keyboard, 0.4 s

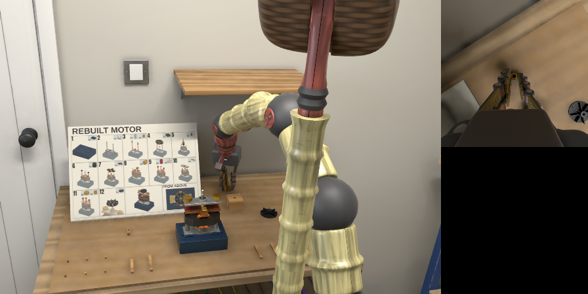R 63 726 1365, 10 94 32, 96 0 -29, 16. Base. Camera 766, 2 39 92, 100 -5 0

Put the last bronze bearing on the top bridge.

> a12 r40 s54 i3 q5 x7
